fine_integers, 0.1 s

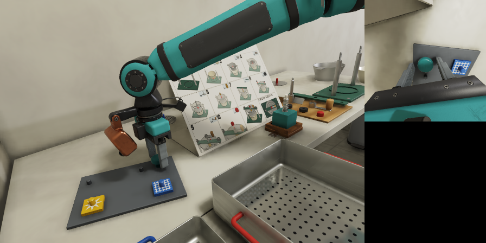R 790 -139 32, 0 0 -100, -52 86 0, 56. Camera 712 349 343, 0 -92 -40, -99 5 -11
78952,-13931,3207,8430,-30254,55,5612

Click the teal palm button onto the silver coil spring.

78898,-13947,3171,8441,-30256,36,1612
